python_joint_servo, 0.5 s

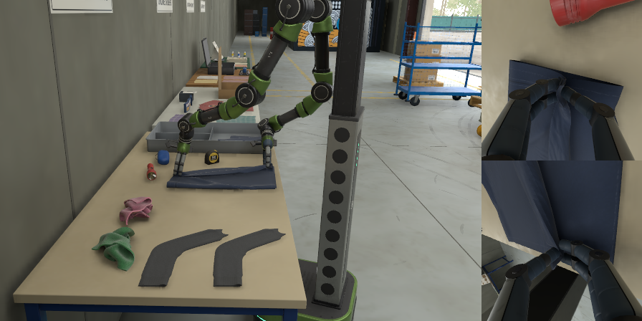R joints -2 -13 72 68 -97 55, 241 -40 849, -20 54 -82, 28 -77 -57, 0, tips 0 -11 144, 12 4 146, -12 3 146. L joints -5 21 48 13 -52 107, 593 215 851, 4 44 -90, 39 -84 -39, 0, tips 0 7 144, 12 -11 147, -12 -10 146. Torso joints 832. Base. Camera -324 1879 1556, 33 -89 -32, -94 -35 2
right.servo_j([-0.028, -0.234, 1.264, 1.178, -1.700, 0.961])
right.gripper.move(0.000)
right.move_thumb(0.000, -0.011, 0.144)
right.move_index(0.012, 0.004, 0.146)
right.move_middle(-0.012, 0.003, 0.146)
left.servo_j([-0.094, 0.371, 0.831, 0.222, -0.904, 1.867])
left.gripper.move(0.000)
left.move_thumb(0.000, 0.007, 0.144)
left.move_index(0.012, -0.011, 0.147)
left.move_middle(-0.012, -0.010, 0.146)
torso.move(0.832)
base.move(0.000, 0.000, 0.000)

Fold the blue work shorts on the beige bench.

right.servo_j([-0.008, -0.240, 1.290, 1.170, -1.723, 0.973])
right.gripper.move(0.041)
right.move_thumb(0.000, -0.029, 0.146)
right.move_index(0.012, 0.028, 0.147)
right.move_middle(-0.012, 0.028, 0.147)
left.servo_j([-0.104, 0.373, 0.839, 0.206, -0.916, 1.885])
left.gripper.move(0.042)
left.move_thumb(0.000, 0.030, 0.146)
left.move_index(0.012, -0.028, 0.146)
left.move_middle(-0.012, -0.029, 0.147)
